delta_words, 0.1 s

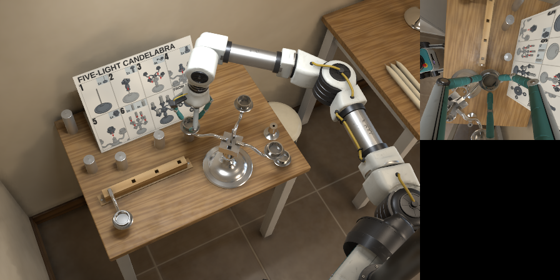R -9 1323 833, -10 99 4, -10 -5 99, 47, tips 0 -29 199, 25 16 200, -26 16 199. Base. Camera 1552, 3 86 50, 100 -4 0

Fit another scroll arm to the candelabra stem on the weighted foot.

R left 21 up 31 near 27 ccw 4 tipright 1 open 17t500491500i508504500m493504500 B500500500
